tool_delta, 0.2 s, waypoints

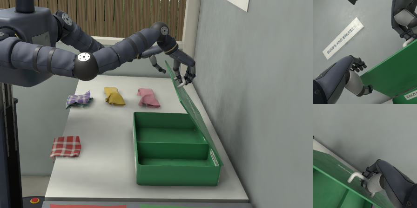R 144 497 1419, 3 100 1, 99 -4 12, 0, tips 16 39 123, 22 51 125, 5 51 124, -12 54 121, -27 53 109. L 98 498 1611, 74 67 9, -67 74 -8, 57, tips 15 -11 124, 21 -83 125, 4 -83 125, -12 -84 122, -28 -85 109. Base. Camera 832, 3 39 92, 100 -8 0

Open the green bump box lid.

R500499498500501501500t501521491i498488495m500501500r500499499l502494498 L513500499500500500499t500500500i500500500m500500500r500500500l500500500 B500500500
